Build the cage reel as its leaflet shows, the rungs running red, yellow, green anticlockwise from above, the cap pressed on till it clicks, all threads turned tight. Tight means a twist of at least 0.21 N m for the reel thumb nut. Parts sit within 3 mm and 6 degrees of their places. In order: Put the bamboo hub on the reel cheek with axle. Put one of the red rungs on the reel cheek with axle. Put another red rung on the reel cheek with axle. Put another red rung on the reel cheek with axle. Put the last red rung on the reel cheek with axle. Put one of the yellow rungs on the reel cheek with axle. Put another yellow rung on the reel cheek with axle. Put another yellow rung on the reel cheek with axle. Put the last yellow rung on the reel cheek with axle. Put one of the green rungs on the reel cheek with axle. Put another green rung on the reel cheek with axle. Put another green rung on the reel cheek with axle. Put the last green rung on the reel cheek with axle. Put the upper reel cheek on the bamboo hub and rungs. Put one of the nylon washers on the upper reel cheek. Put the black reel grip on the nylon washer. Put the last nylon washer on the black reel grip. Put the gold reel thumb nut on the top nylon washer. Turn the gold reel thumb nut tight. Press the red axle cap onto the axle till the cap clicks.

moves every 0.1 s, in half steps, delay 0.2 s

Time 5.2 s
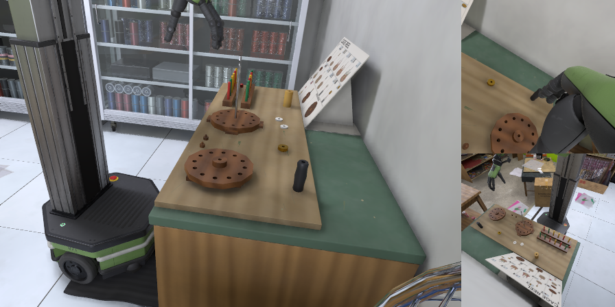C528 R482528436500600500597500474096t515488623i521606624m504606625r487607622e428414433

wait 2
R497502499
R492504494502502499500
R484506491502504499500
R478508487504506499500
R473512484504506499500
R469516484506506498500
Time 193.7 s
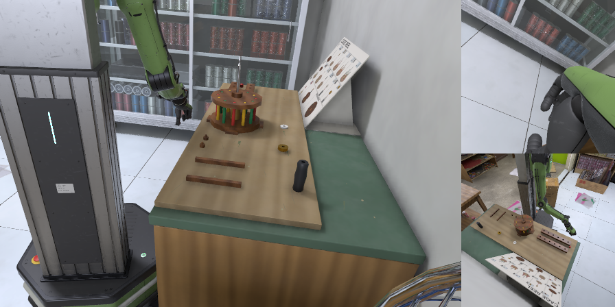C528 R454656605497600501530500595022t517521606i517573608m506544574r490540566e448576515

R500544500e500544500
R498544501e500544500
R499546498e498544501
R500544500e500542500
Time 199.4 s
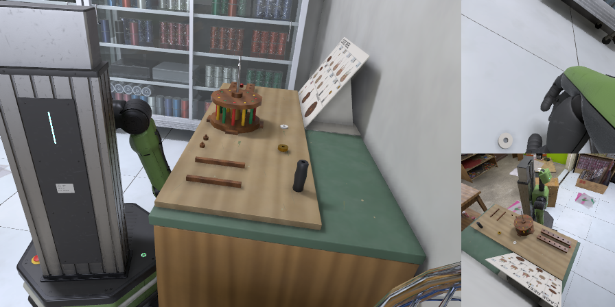C528 R454769605497600501530500595022t517521606i517573608m506544574r490540566e448688515

R500536500e501542497
R500530500e502542495
R500524500e502532495
R500516500e501520497
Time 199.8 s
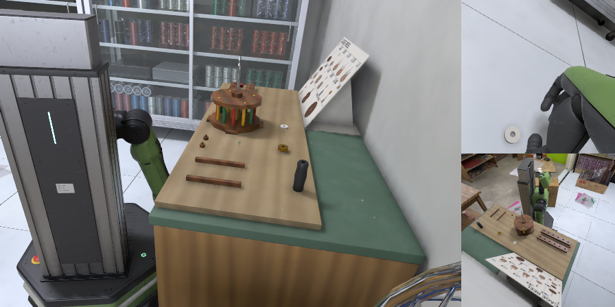C528 R454776605497600501530500595022t517521606i517573608m506544574r490540566e449695515

R500508500
hold
hold
hold
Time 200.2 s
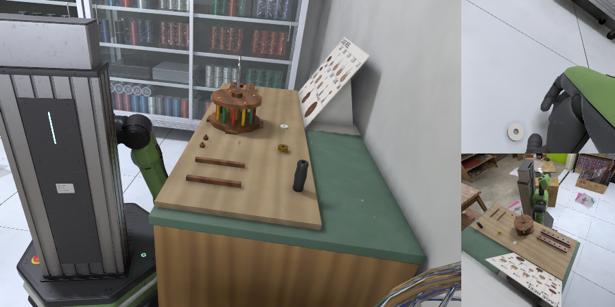C528 R454779605497600501530500595022t517521606i517573608m506544574r490540566e449700514

R494518502500498500500
R489534504500496500500
R487540505500494500500
R489540504
R494534502500498500500
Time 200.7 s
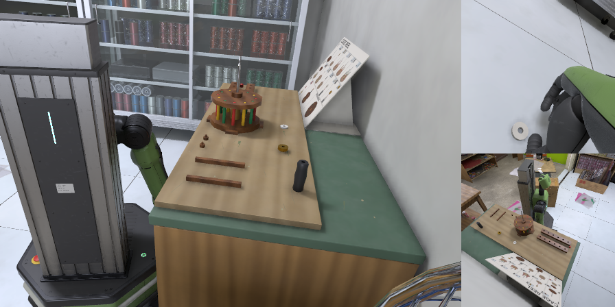C528 R453784605497600501528500596022t517521606i517573608m506544574r490540566e446700518

R498528501500498500500
R500520500
R498514501
hold
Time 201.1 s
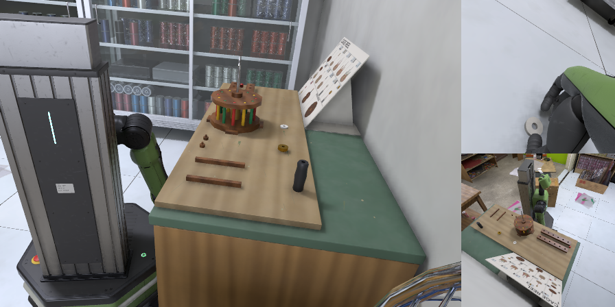C528 R451791606497600501526500596022t517521606i517573608m506544574r490540566e444699524

hold
hold
R504502499
hold
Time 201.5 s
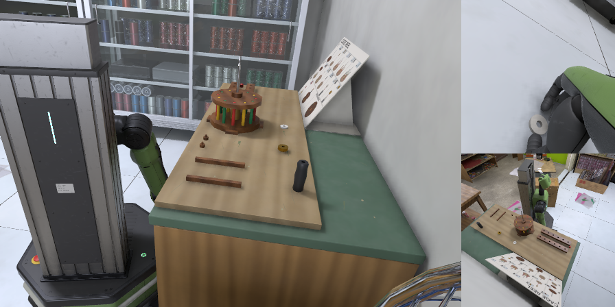C528 R451792606496600501526500596022t517521606i517573608m506544574r490540566e444699524

R503502501
R501500502
hold
hold
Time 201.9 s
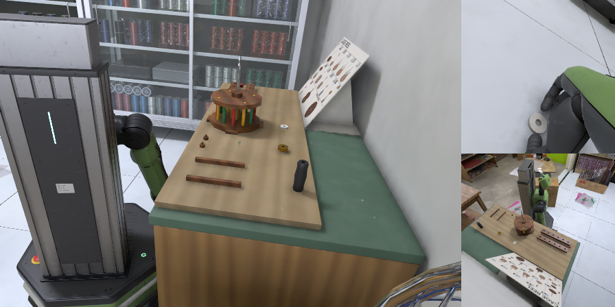C528 R452792606497600501526500596022t517521606i517573608m506544574r490540566e444698525

hold
R500502500
R500504500
R500504500
R499504498
R499504498
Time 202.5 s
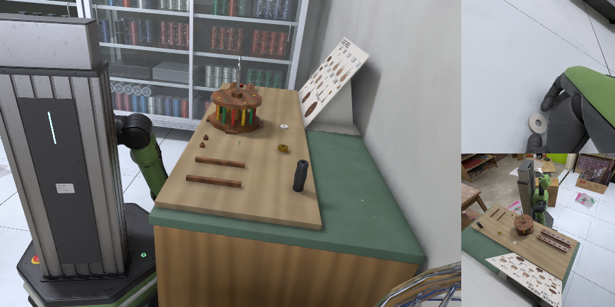C528 R452793606497600501526500596021t517521606i517572607m506544574r490540566e444698525

R499504498500500500500
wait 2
Rt501508500i501492501
Rt501512500i501489501
Ri502488500
Rt500507500i500495500
Rt499496499i500498499
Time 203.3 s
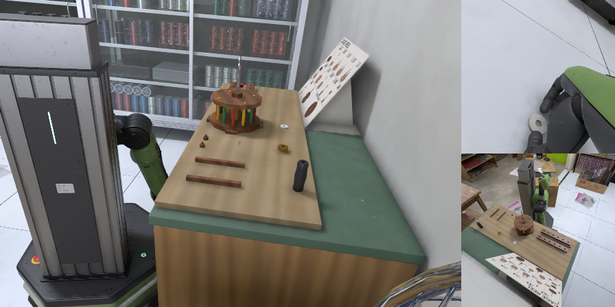C528 R452793606496600502526499596011t517529607i517565608m506544574r490540566e444698526

Rt500498498i501496498m500500497r500500497
hold
Rt501503499i501496499m500500497r500500497
Rm500500497r500500497
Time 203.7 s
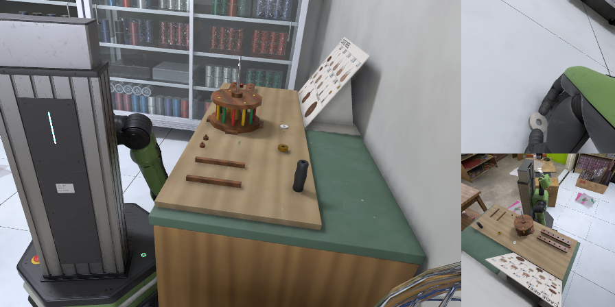C528 R452793606496600501526500596012t517526606i518563607m506544573r490540564e444698526

Rm500500497
R499504498i500496499m500500497r500500497
R499500498m500500497r500501497
R499492498m500500497
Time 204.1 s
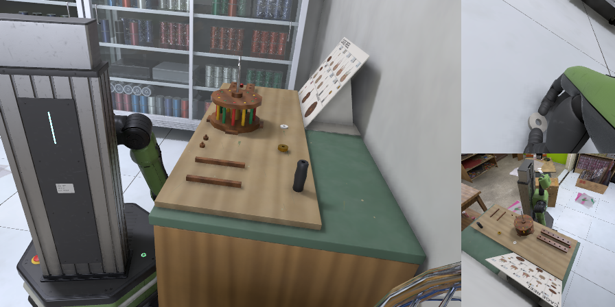C528 R452793606496600501526500596011t518528606i518564608m506544569r490540561e444698525

R499486498
R501482502m500501498r500501499
R500486500
R500492500
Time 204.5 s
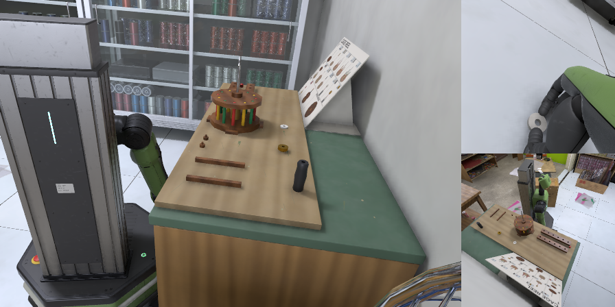C528 R451791606497600501526500596011t518528606i518564608m506544566r490541558e445699523

hold
hold
hold
hold
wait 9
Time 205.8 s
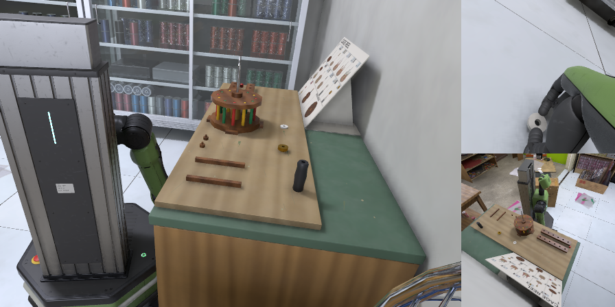C528 R452789606497600501526500596011t518528606i518564608m506545565r490542558e445699522

R500498500
R500494500e500494500
R500488500e500486500
R500480500e501478502
R500474500e500474500
R500468500e500468500
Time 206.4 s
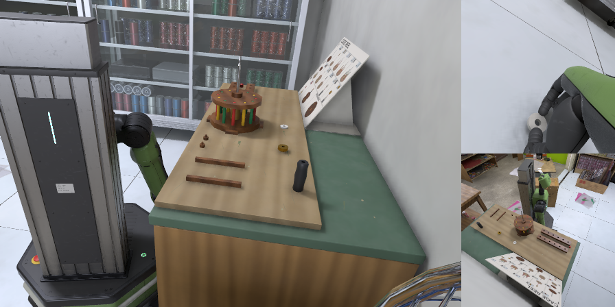C528 R452787606497600501526500596011t518528606i518564608m506545565r490542558e445697522

R502462499e500462500
R502456499e501458497
R500452500e502458495
R500448500e504460492
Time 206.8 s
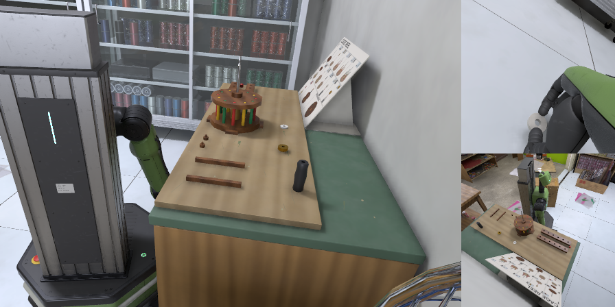C528 R452778606497600501527500596011t518528606i518564608m506545565r490542558e445689521

R500454500e501460496
R499458498e499460498
R498460501e500458500
R500458500e500458500
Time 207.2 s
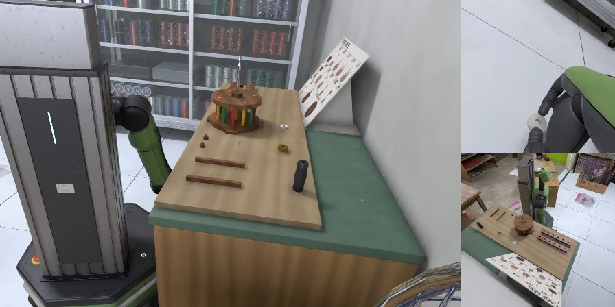C528 R452768606497600501527500596011t518528606i518564608m506545565r490542558e445680520

R500458500e500458500
R500458500e500458500
R500460500e501458502
R500458500e500458500
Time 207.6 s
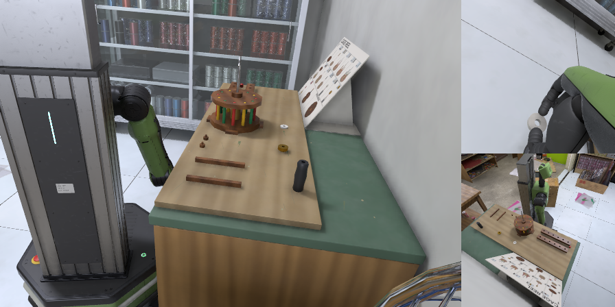C528 R452759606497600501527500596011t518528606i518564608m506545565r490542558e445671520

R500458500e501458502
R500458500e500458500
R500458500e500458500
R500456500e501458497
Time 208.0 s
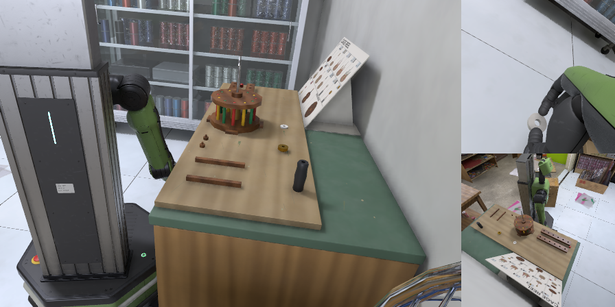C528 R452750606497600501527500596011t518528606i518564608m506545565r490542558e445662520

R500456500e500458500
R500458500e501456502
R500456500e501456502
R501458502e501456502
